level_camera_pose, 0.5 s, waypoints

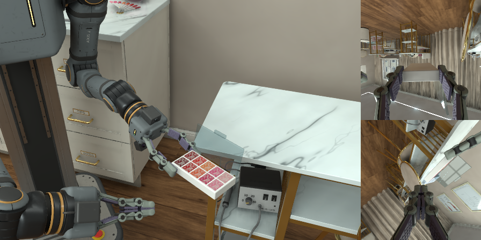R -60 489 440, 83 39 41, -4 -69 73, 0. L 10 514 601, 67 32 -67, 70 0 71, 64. Camera 881, 1 56 83, 100 -1 0
R485622360583539541496431573000 L503628400567532433570500571064

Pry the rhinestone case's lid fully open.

R475637368580533550536407504000 L507635434588531465537500593052
